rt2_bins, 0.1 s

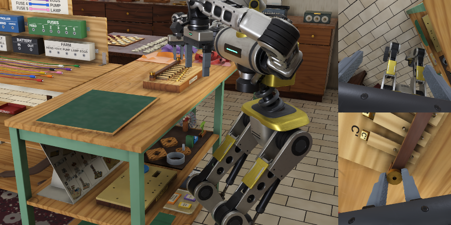R -9 -757 844, 0 0 -100, 99 -15 0, 26. L 333 161 1040, 0 0 -100, 0 -100 0, 110. Base. Camera 905 1311 1371, -36 -86 -35, -92 38 1

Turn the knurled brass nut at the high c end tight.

0 128 128 128 128 128 121 255 128 128 128 128 128 128 0 128 128 128
